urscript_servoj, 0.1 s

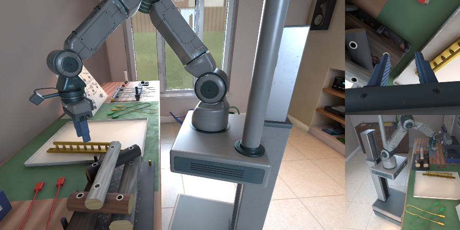R joints 4 33 51 111 -33 51 3, 441 265 172, 0 0 -100, 87 -49 0, 40. Torso joints 513. Base. Camera 30 674 461, 24 -88 -41, -97 -26 -2
servoj([0.0766, 0.5813, 0.8856, 1.9347, -0.5695, 0.8971, 0.0458])
rq_move(162)
set_torso([0.513])
set_base([0.000, 0.000, 0.0000])

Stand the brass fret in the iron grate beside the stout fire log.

servoj([0.0578, 0.6031, 0.8137, 1.9034, -0.5602, 0.8771, 0.1603])
set_base([0.000, 0.000, 0.0004])
